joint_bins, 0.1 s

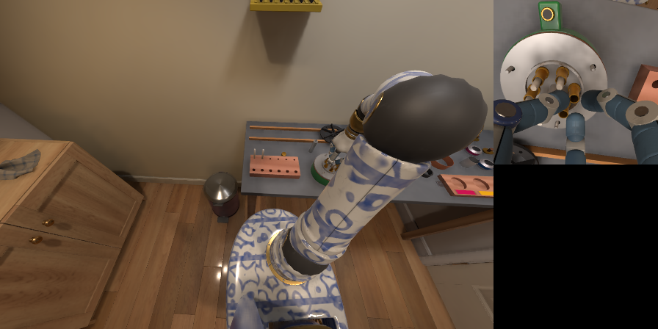R joints 29 12 -7 114 2 54 -101, 379 -225 131, 1 0 -100, 43 90 0, 14, tips 0 -15 147, 13 7 147, -13 7 146. Torso joints 537. Base. Camera 11 147 672, 56 -3 -83, -5 -100 0

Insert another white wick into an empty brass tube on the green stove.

120 125 133 130 127 128 140 32 128 128 128 128 128 128 128 128 128 128 128 128 128
